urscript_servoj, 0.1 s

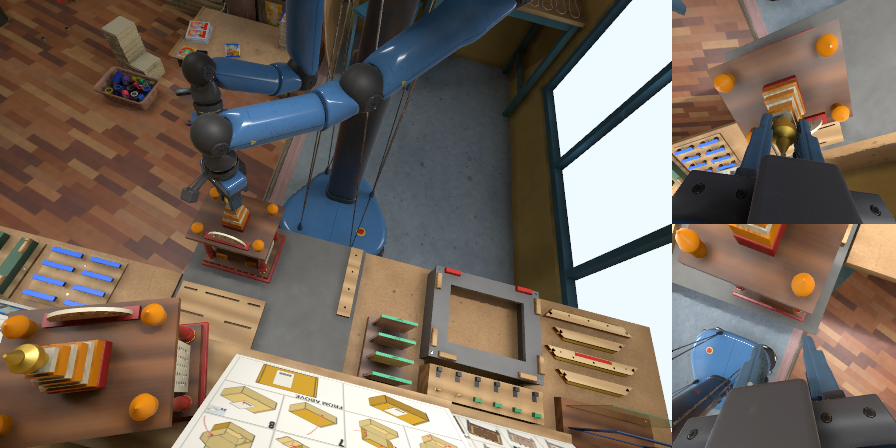R joints 39 -8 129 25 -109 -58, 380 -342 1055, 37 21 -91, 50 -87 0, 41. L joints -47 57 41 0 -98 -165, 524 -254 1110, 0 -1 -100, 52 85 0, 27. Torso joints 828. Base. Camera 889 -8 1822, -47 1 -89, -22 97 13
servoj([0.6726, -0.1399, 2.2438, 0.4297, -1.9019, -1.0137]) # right
rq_move(145) # right
servoj([-0.8128, 1.0006, 0.7070, 0.0035, -1.7022, -2.8790]) # left
rq_move(182) # left
set_torso([0.828])
set_base([0.000, 0.000, 0.0000])

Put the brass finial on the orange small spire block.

servoj([0.6727, -0.1396, 2.2426, 0.4296, -1.9012, -1.0141]) # right
servoj([-0.8126, 1.0042, 0.6977, 0.0036, -1.6971, -2.8792]) # left
rq_move(152) # left
set_base([0.000, 0.000, -0.0001])
